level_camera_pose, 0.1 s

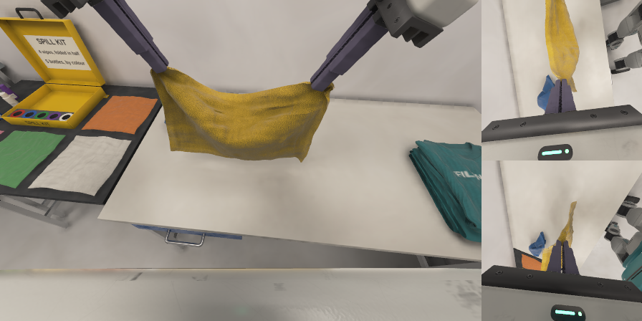R 146 173 303, -29 93 23, 0 24 -97, 4. L -159 163 349, 33 93 17, -11 21 -97, 3. Base. Head 0 54. Camera 1351, 0 81 58, 100 0 0
R536543326471593523500524403004 L460541337533593517489521403003 B500500500 E500500

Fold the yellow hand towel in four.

R543536327472593526493525403001 L464535337533592520489524404000 E501500
